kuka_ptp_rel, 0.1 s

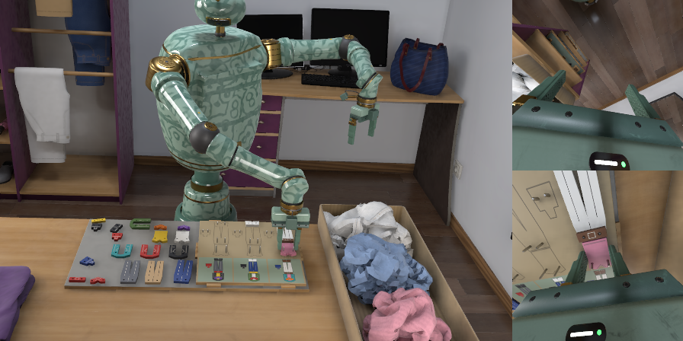R joints 76 18 -98 55 102 -81 107, 570 -165 41, 4 -4 -100, 67 74 0, 39. L joints 107 61 -107 105 124 -98 73, 457 327 239, 0 0 -100, 0 100 0, 110. Torso joints 381. Base. Camera 1563 -1374 1042, -62 65 -43, 71 71 6

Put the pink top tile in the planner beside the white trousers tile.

R: PTP_REL {A1 -0.05, A2 -0.09, A3 0.00, A4 -0.13, A5 -0.02, A6 0.04, A7 -0.04}
R: GRIP(34.5)
